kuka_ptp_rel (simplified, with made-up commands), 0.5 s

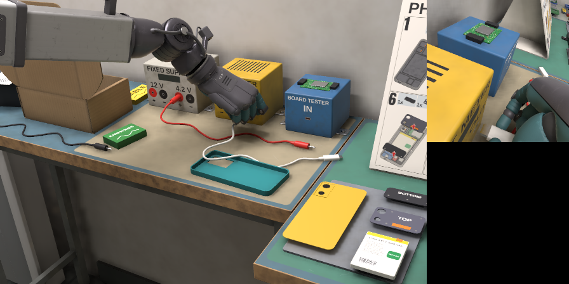R joints 24 73 164 -32 -45 92, 704 -355 27, 40 6 -92, -1 -100 -7, 0, tips 19 34 105, 19 59 104, 7 32 70, -8 29 64, -17 31 57. Torso joints 715. Base. Camera -192 -838 505, 75 48 -46, 50 -86 -8

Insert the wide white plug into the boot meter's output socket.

PTP_REL {A1 -0.52, A2 0.69, A3 12.2, A4 0.43, A5 -3.15, A6 0.58}
GRIP(0.1)
SET_thumb({thumb_x -0.4, thumb_y 1.2, thumb_z -0.9})
SET_index({index_x -0.3, index_y 1.0, index_z 0.8})
